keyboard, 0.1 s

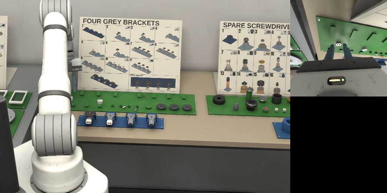R -279 983 1648, 8 94 -33, 97 0 24, 29. Base. Camera 1024, 1 52 85, 100 -2 0

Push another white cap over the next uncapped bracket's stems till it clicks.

> f7 s2
